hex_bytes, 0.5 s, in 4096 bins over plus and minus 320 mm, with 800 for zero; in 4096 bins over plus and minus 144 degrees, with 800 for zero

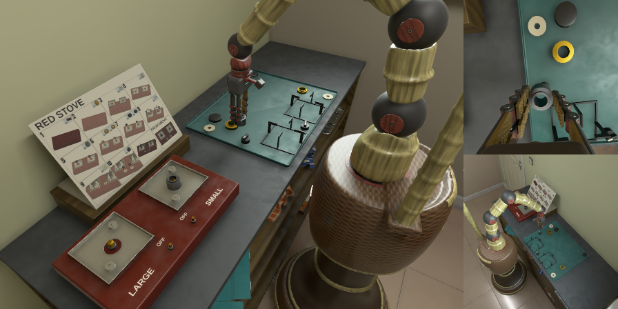R 22 687 974, 0 100 1, 54 -1 84, 42. Base. Camera 816, -1 67 74, 100 2 0

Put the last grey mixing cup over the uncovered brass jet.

81348A778800800800B9E800800800
